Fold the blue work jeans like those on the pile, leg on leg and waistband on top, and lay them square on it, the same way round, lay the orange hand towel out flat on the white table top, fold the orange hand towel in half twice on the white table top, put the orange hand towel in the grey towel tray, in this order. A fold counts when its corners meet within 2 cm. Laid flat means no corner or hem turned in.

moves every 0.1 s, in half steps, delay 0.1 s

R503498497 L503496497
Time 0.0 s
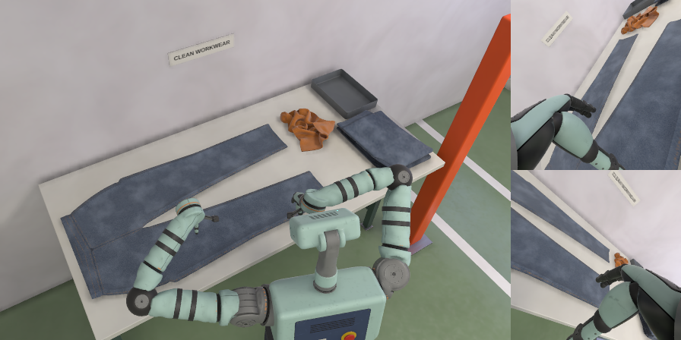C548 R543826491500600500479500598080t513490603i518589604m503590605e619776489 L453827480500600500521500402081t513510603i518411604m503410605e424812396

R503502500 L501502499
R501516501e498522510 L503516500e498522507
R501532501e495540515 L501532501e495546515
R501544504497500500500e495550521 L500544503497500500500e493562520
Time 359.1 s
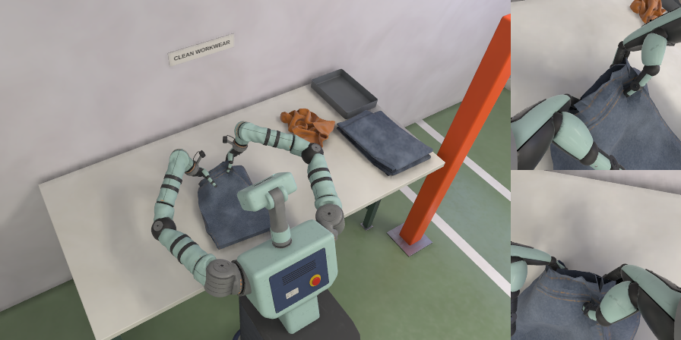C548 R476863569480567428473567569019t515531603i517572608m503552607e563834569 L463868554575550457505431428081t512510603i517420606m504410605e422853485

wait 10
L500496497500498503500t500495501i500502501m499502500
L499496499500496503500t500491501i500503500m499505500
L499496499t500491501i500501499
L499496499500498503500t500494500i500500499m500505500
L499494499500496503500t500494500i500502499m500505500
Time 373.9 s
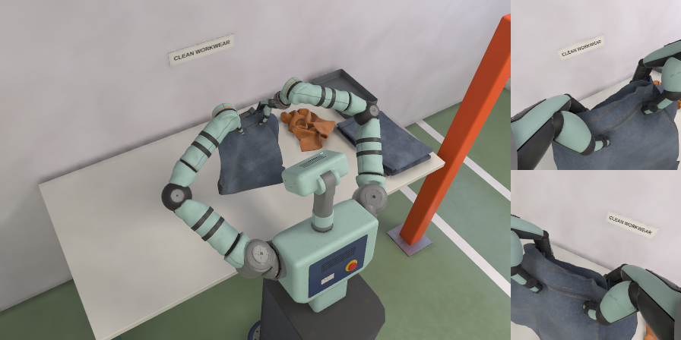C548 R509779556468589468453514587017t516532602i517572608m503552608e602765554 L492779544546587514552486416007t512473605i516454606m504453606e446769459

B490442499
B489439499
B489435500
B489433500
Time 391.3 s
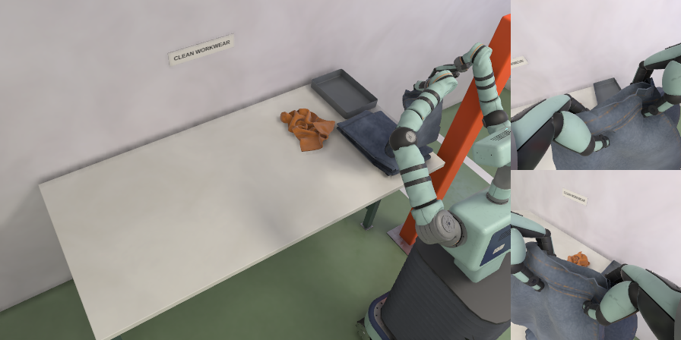C548 R684787624473589464432509573017t516532602i517572608m503552608e747805597 L670786610538588528572491431007t511473605i516454606m504453606e628765522

hold
hold
hold
hold
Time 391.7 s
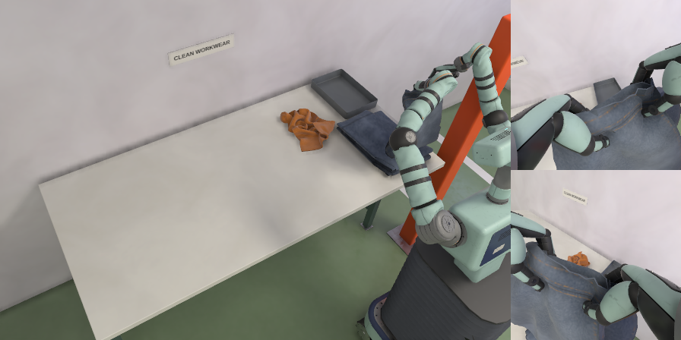C548 R684787624473589464432509573017t516532602i517572608m503552608e747805597 L670787610538588528572491431007t511473605i516454606m504453606e628765522

hold
hold
hold
hold
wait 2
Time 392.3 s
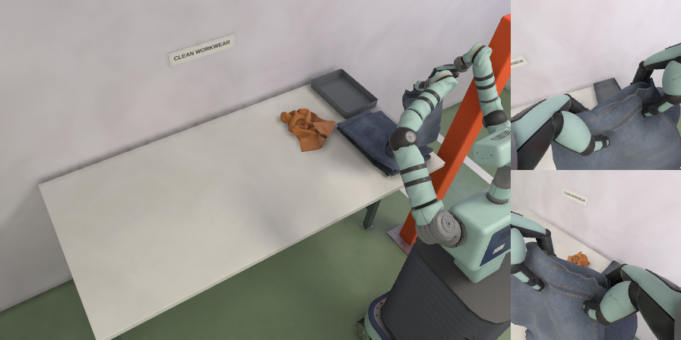C548 R684787624473589464432509573017t516532602i517572608m503552608e747805597 L670786610538588528572491431007t511473605i516454606m504453606e628765522

hold
hold
hold
hold
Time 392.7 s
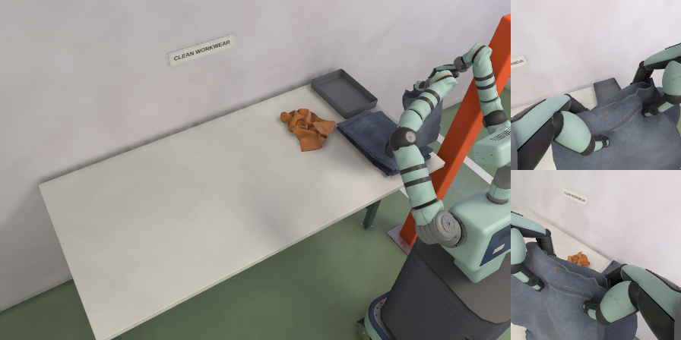C548 R684787624473589464432509573017t516532602i517572608m503552608e747805597 L670786610538588528572491431007t511473605i516454606m504453606e628765522

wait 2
B498500500
B490500500
B482500500
B483500500
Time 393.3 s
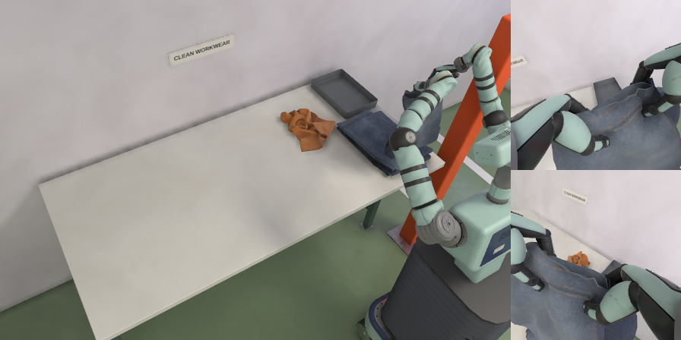C548 R685787624473589464432509573017t516532602i517572608m503552608e748805595 L671787609538588528572491431007t511473605i516454606m504453606e628765520

hold
L496498498
hold
hold
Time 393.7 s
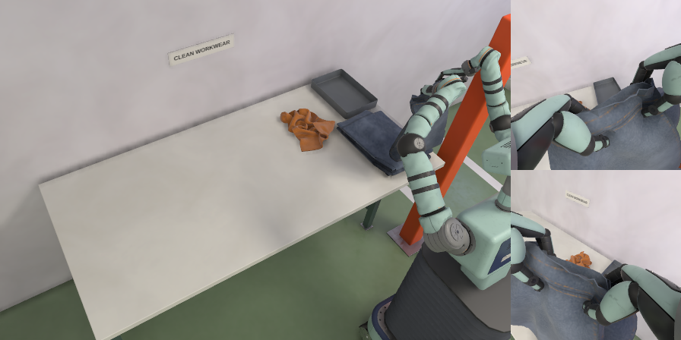C548 R689785616472590465432508573017t516532602i517572608m503552608e750805591 L675785602538588529572492431007t511473605i516454606m504453606e631766516

hold
hold
hold
hold
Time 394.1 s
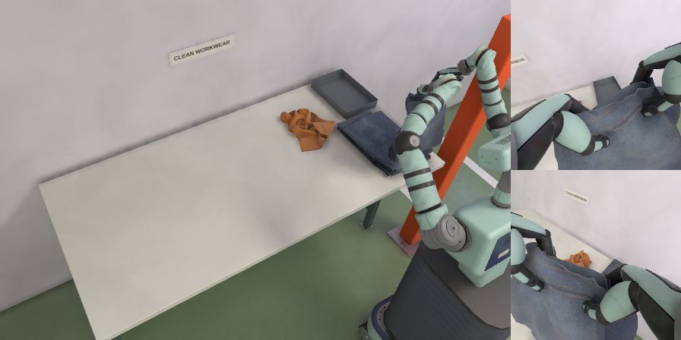C548 R687787619473589464432509573017t516532602i517572608m503552608e750805591 L673787605538588528572491431007t511473605i516454606m504453606e630765516

hold
hold
hold
hold
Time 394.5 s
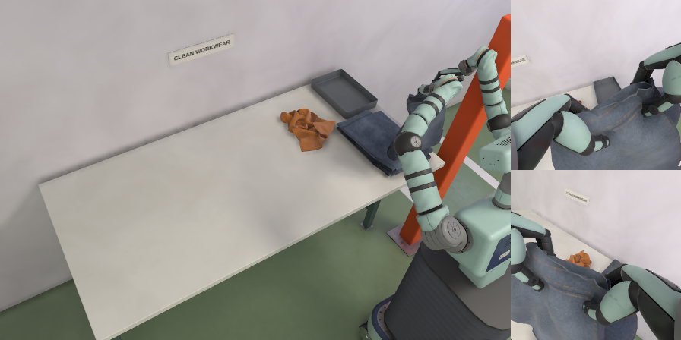C548 R687787619473589464432509573017t516532602i517572608m503552608e750805591 L673787604538588528572491431007t511473605i516454606m504453606e631766516

hold
hold
hold
hold
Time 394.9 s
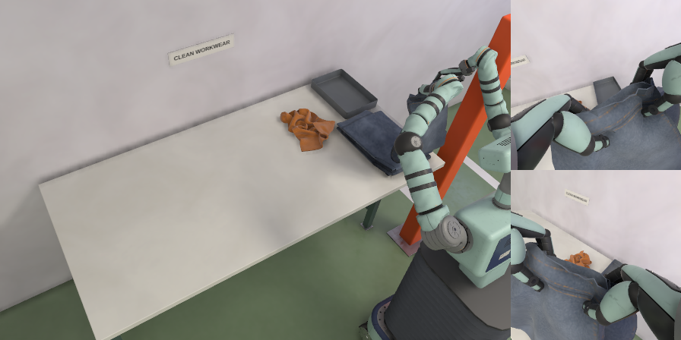C548 R688787619473589464432509573017t516532602i517572608m503552608e750805591 L674786604538588528572491431007t511473605i516454606m504453606e631765516

hold
R500498494 L500498494
R502502493 L502502493
R502508496500498500500 L500508494500498500500
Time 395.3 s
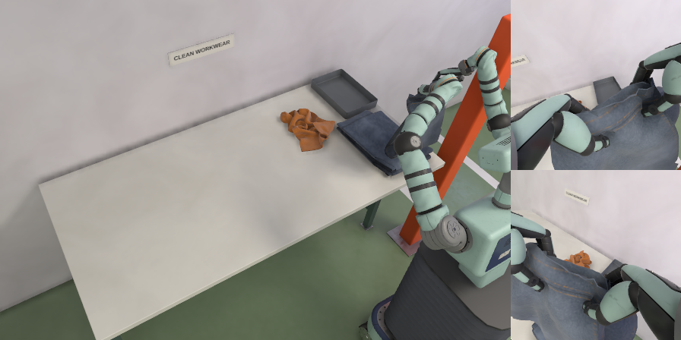C548 R687787619473589464432509573017t516532602i517572608m503552608e750805591 L673787604538588528572491431007t511473605i516454606m504453606e630766516

R501514499500496500500 L500514494500496500500
R500520500 L502518496500496500500
R499522499501496499500 L500522497500496500500
R499522499 L500522497501496499500
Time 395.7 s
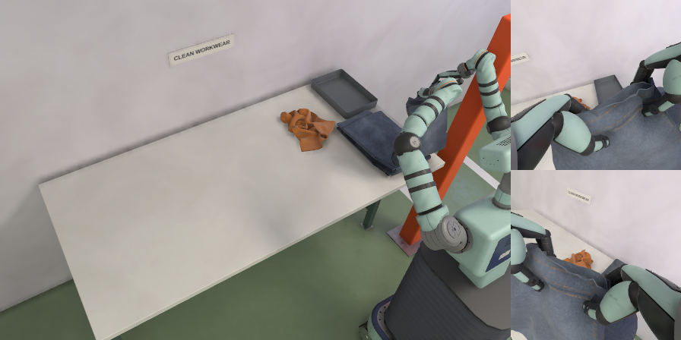C548 R688791619473589464431509572017t516532602i517572608m503552608e751809591 L674791604537588529573491432007t511473605i516454606m504453606e630767517

R499522499500496500500 L500522494501496499500
R500522497500496500500 L500522494500496500500
R500522497500496500500e489526497 L500520494500496500500
R500522500 L500522494
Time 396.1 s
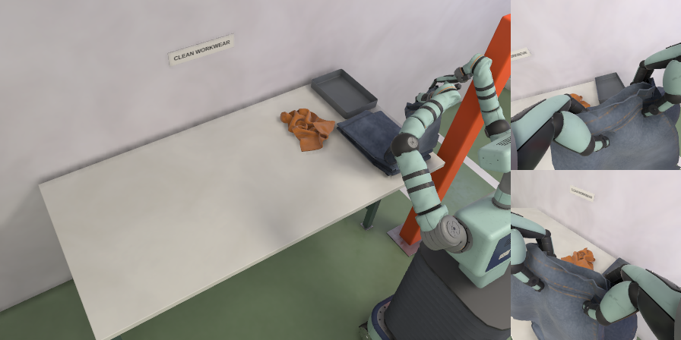C548 R688797620475589463429509570017t516532602i517572608m503552608e751814591 L674797605537588530575491435007t511473605i516454606m504453606e629769518

R497522500499498499500 L499522496500498500500
R497522500 L497522497
R500522500500502497500 L497522500499502499500
R500522500 L497522500497502497500
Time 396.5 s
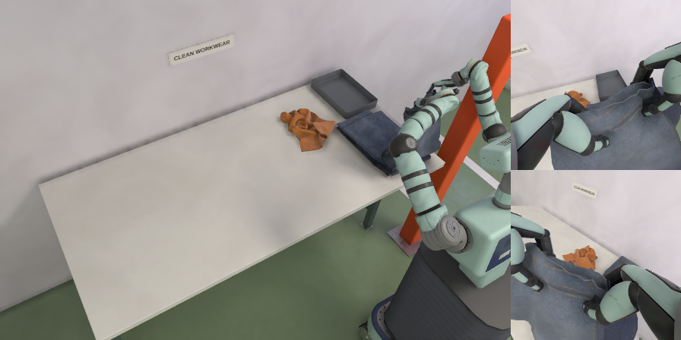C548 R687804621476589462427509568017t516532602i517572608m503552608e750819591 L674804605536588531576491436007t511473605i516454606m504453606e628771518

R497520500497502497500 L494522500497502497500
R497518500 L494518500
R497514500499502499500 L496514501500502497500
R499510499e489514497 L497510500
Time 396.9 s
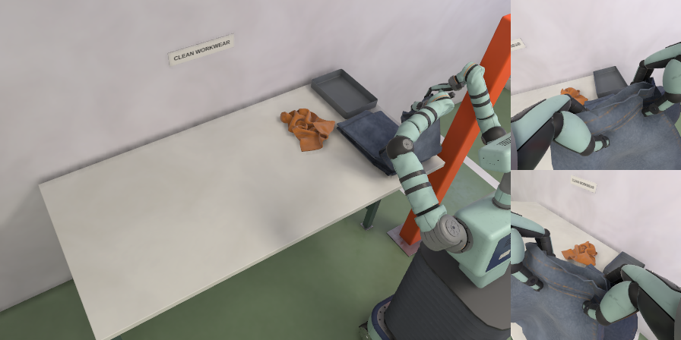C548 R687809621477589461429512569017t516532602i517572608m503552608e751822590 L673809606538588528575489435007t511473605i516454606m504453606e626774520

R500506497 L496504498500502500500
R499500496500502500500 L497500497
hold
hold
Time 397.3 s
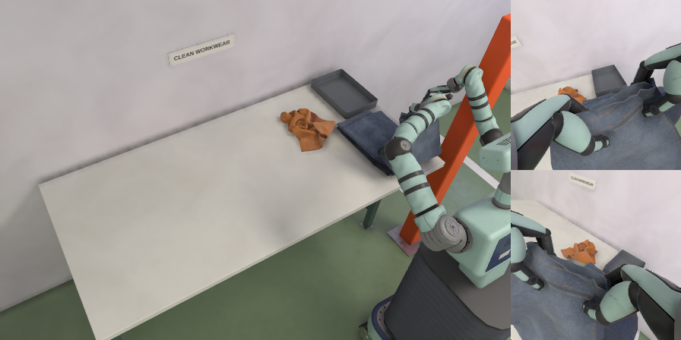C548 R687812622477589461430512570017t516532602i517572608m503552608e750825590 L673812607539588528574488434007t511473605i516454606m504453606e626776520

hold
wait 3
R502494496
B505500500
B517500500
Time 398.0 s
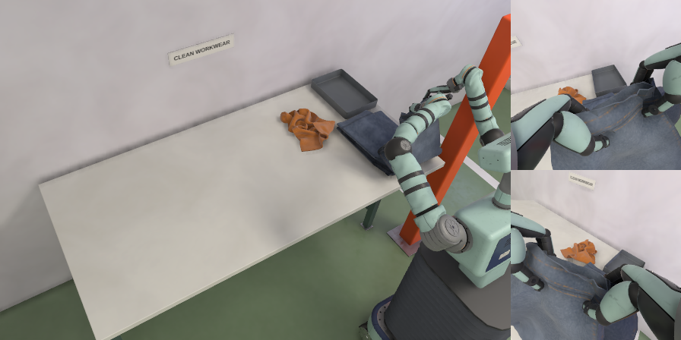C548 R687812622477589461430512570017t516532602i517572608m503552608e750825590 L673812607539588528574488434007t511473605i516454606m504453606e626776520

B530500500
B536500500
B533501500
B523501500
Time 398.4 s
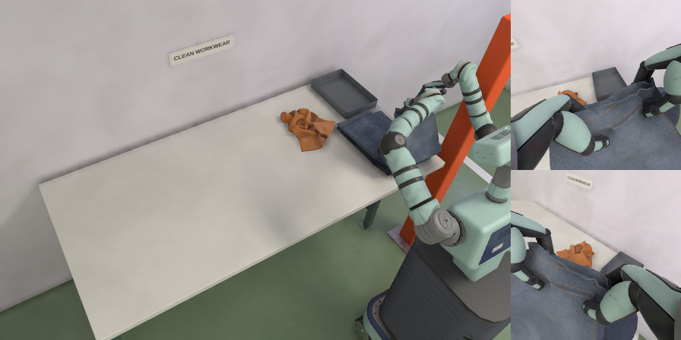C548 R681812631477589461430512570017t516532602i517572608m503552608e744825599 L667812616539588528574488434007t511473605i516454606m504453606e620777530

R508484482503500500500
R513480475
hold
hold
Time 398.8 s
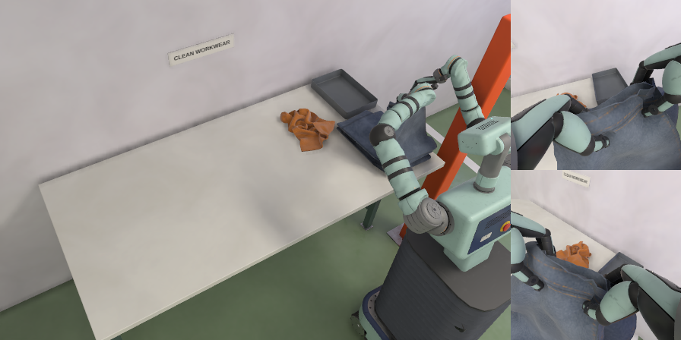C548 R678812637477589461430512570017t516532602i517572608m503552608e742825605 L664812621539588528574488434007t511473605i516454606m504453606e617775534

hold
hold
hold
hold
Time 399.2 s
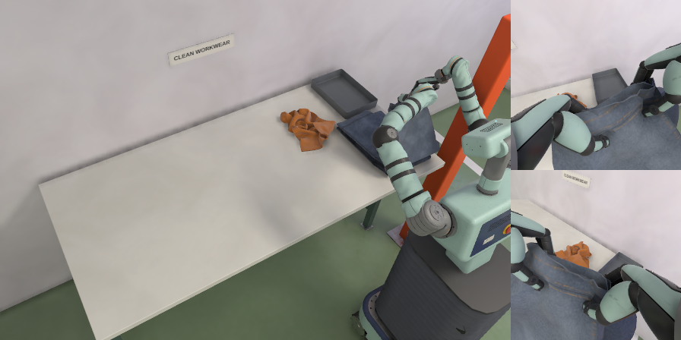C548 R677812637477589461430513570017t516532602i517572608m503552608e741825604 L664812622540588527574487434007t511473605i516454606m504453606e617776535

hold
hold
hold
hold
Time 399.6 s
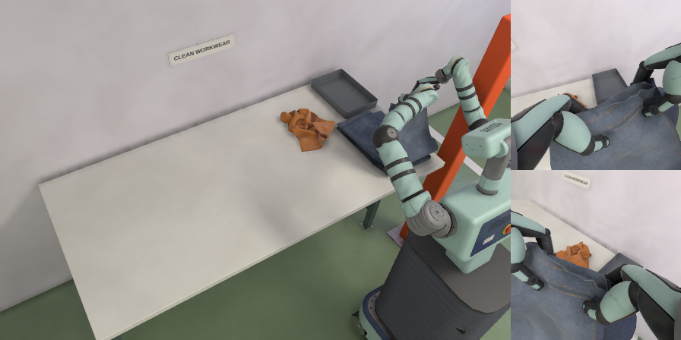C548 R678812636477589461430512570017t516532602i517572608m503552608e741825604 L664811621539588528574488434007t511473605i516454606m504453606e617776535

hold
hold
hold
hold
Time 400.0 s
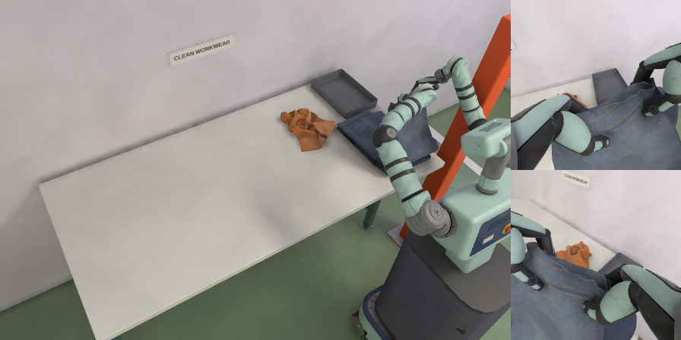C548 R678812637477589461430512570017t516532602i517572608m503552608e741825604 L664812621539588528574488434007t511473605i516454606m504453606e617776535

hold
hold
hold
hold
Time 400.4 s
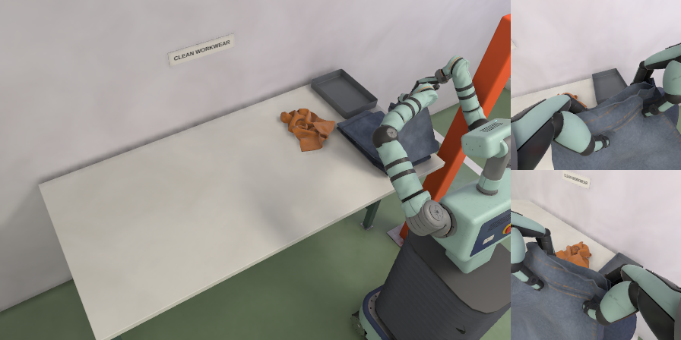C548 R678812636477589461430512570017t516532602i517572608m503552608e741825604 L664812621539588528574488434007t511473605i516454606m504453606e617776535

hold
hold
hold
hold
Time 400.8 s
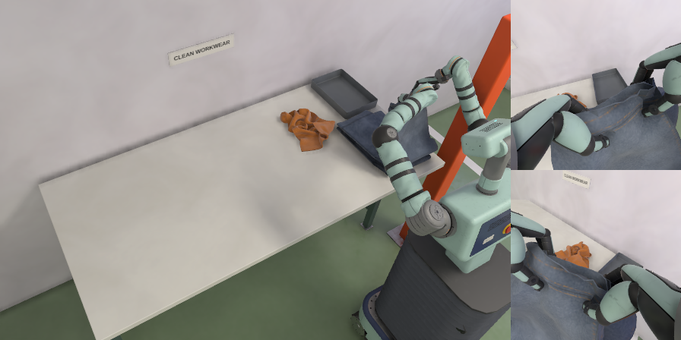C548 R678812636477589461430512570017t516532602i517572608m503552608e741825604 L664812621539588528574488434007t511473605i516454606m504453606e617776535

hold
hold
hold
hold
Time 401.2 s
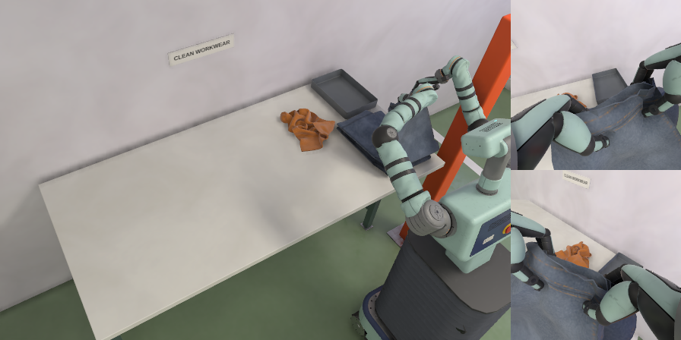C548 R678812636477589461430512570017t516532602i517572608m503552608e741825604 L664812621539588528574488434007t511473605i516454606m504453606e617776535

hold
hold
hold
hold
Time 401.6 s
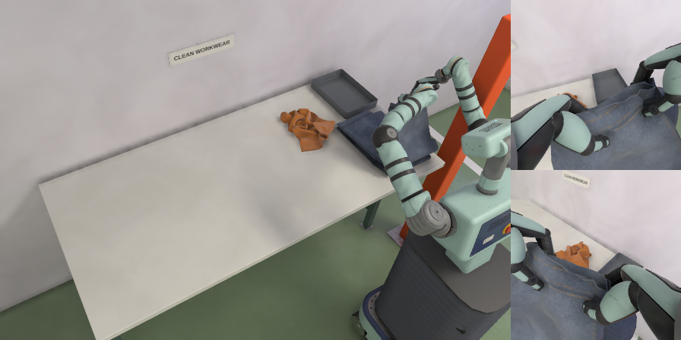C548 R678812636477589461430512570017t516532602i517572608m503552608e741825604 L664812621539588528574488434007t511473605i516454606m504453606e617776535

hold
hold
hold
hold
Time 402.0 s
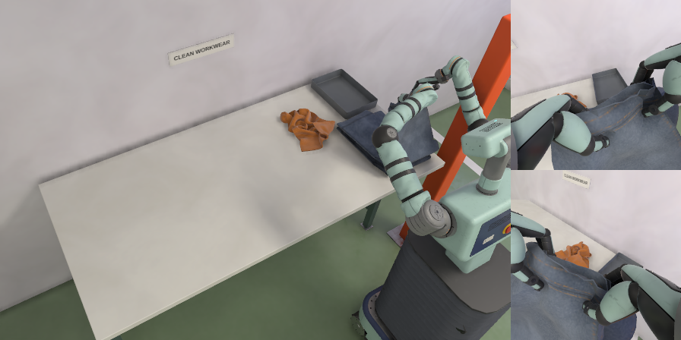C548 R678812636477589461430512570017t516532602i517572608m503552608e741825604 L664812621539588528574488434007t511473605i516454606m504453606e617776535

hold
hold
hold
hold
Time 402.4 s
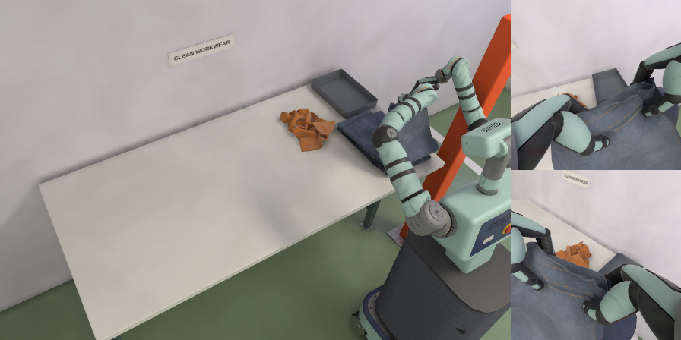C548 R678812636477589461430512570017t516532602i517572608m503552608e741825604 L664812621539588528574488434007t511473605i516454606m504453606e617776535

hold
R497498497 L497498497
R497502500499502499500 L494502500499502499500
R497506503 L493508504
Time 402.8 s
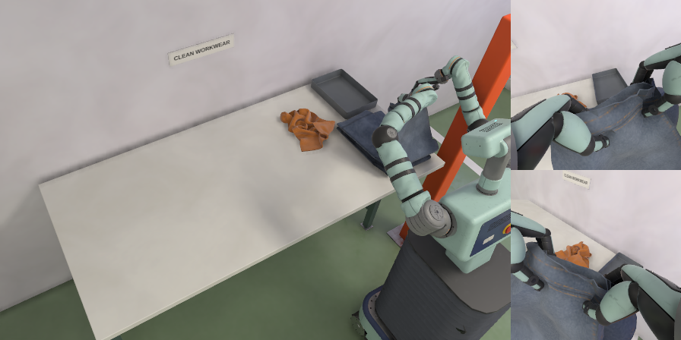C548 R678812637477589461430513570017t516532602i517572608m503552608e741825604 L664812621540588527574488433007t511473605i516454606m504453606e617776535

R494510505497504497500 L491512505499504499500
R493514507497506497500 L490514507497504497500
R493516507497506497500 L488516511497504494500
R493518507499506496500 L488518511497506494500
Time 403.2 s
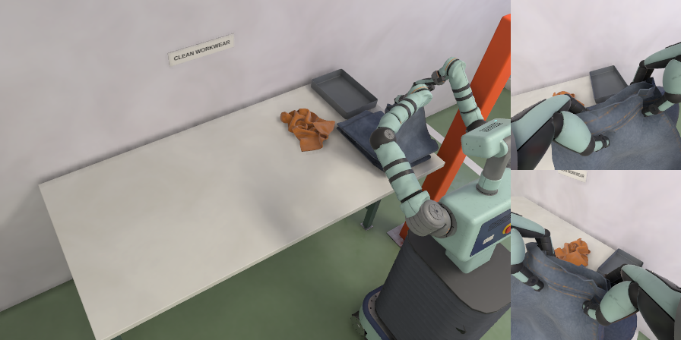C548 R676816639477589460432515572017t516532602i517572608m503552608e740826604 L662816624542587524571484432007t511473605i516454606m504453606e616780536

R491518508497506494500 L487518509497506497500
R491518508496504496500 L487518509497504497500
R493518507497504497500 L488518511497504497500
R493516507497506497500 L490516509497504497500
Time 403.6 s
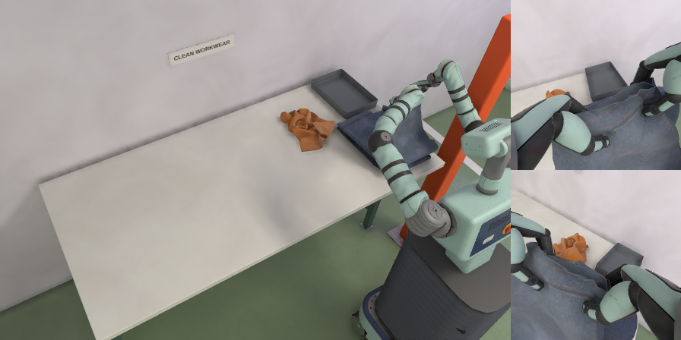C548 R674821641479588458436520574017t516532602i517572608m503552608e738827603 L659821627546587520568480429007t511473605i516454606m504453606e615785537

R494512505e480506496 L491512505499504496500
R494506503499504499500 L491508502
R497502500 L493504501499502499500
hold
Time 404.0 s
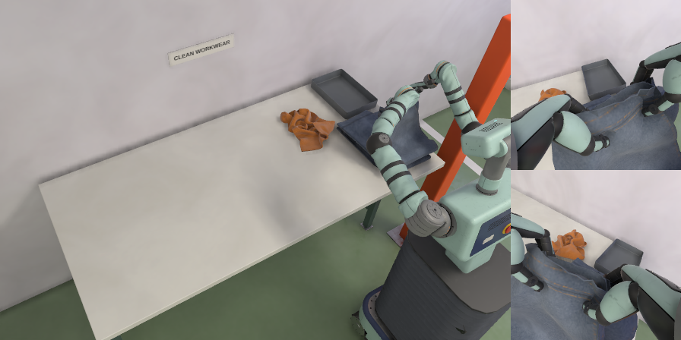C548 R673825643479588457438522576017t516532602i517572608m503552608e735828603 L658825629548586517565478428007t511473605i516454606m504453606e615789538

R500496497
hold
hold
R500496494
hold
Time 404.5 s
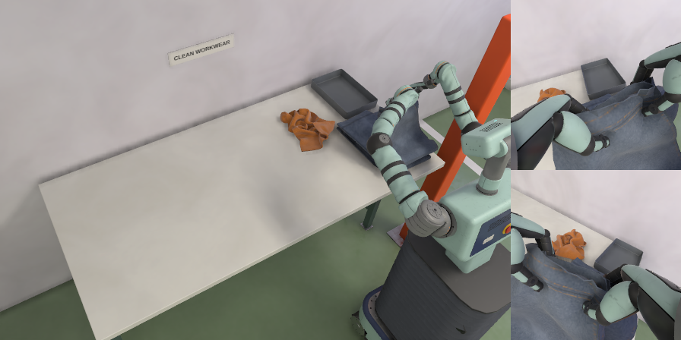C548 R673825643479588457438522576017t516532602i517572608m503552608e735829603 L658825629548586517565477428007t511473605i516454606m504453606e616789539

L499496496
hold
L499496496
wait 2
B501500500
B509500500
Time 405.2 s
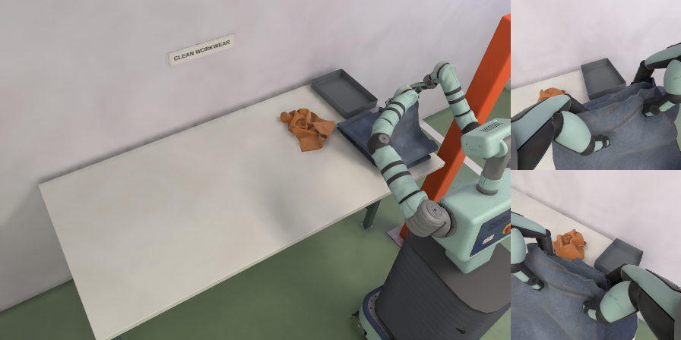C548 R673825643479588457438522576017t516532602i517572608m503552608e735829603 L658825630548586517565477428007t511473605i516454606m504453606e616789539

B521501500
R496500504499500499500 B532502500
B537502500
B534501500
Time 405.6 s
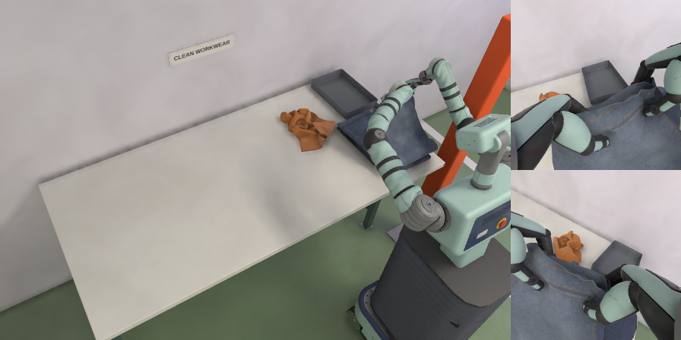C548 R667825652479588457438522576017t516532602i517572608m503552608e730828610 L652825638548586517565478428007t511473605i516454606m504453606e611790546

B524501500
hold
R511482479
hold
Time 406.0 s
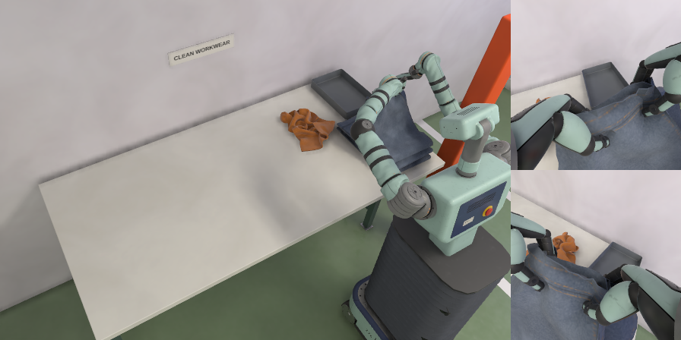C548 R662826660479588457439523576017t516532602i517572608m503552608e726829619 L647826646548586516565477428007t511473605i516454606m504453606e605789555

hold
hold
hold
hold
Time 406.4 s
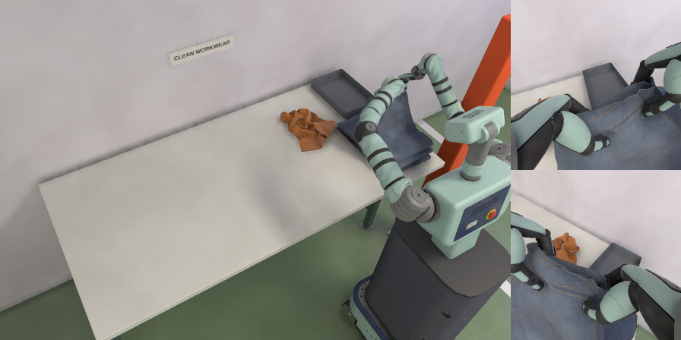C548 R663825659479588457439523576017t516532602i517572608m503552608e725828618 L647826645548586516565477428007t511473605i516454606m504453606e606789555

hold
hold
hold
hold
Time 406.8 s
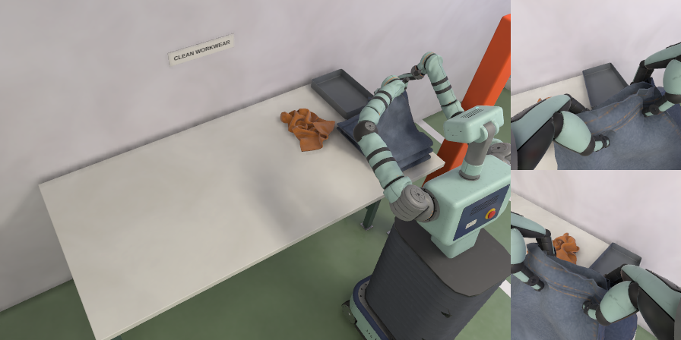C548 R663825659479588457438522576017t516532602i517572608m503552608e725828618 L648825645548586517565478427007t511473605i516454606m504453606e605789554

hold
hold
hold
hold
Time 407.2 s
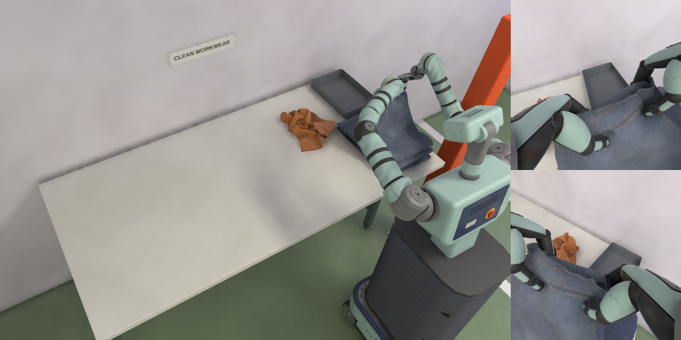C548 R663825659479588457438522576017t516532602i517572608m503552608e725828618 L647825645548586516565477428007t511473605i516454606m504453606e606789555

hold
hold
R499500496 L499500496
R500504494499500499500 L499504496499500499500
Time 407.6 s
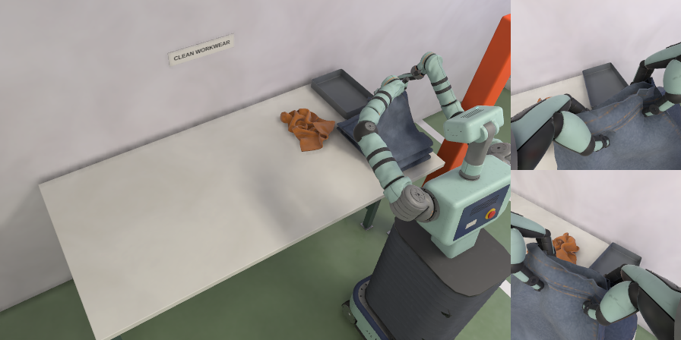C548 R663825659479588457439522576017t516532602i517572608m503552608e725828618 L647825645548586517565477427007t511473605i516454606m504453606e606789554

R500508494497502497500 L499508496497502497500
R502512496497502497500 L500512494497502497500
R502516493496502498500 L500518494497502497500
R502520493496502498500 L499520496497502497500
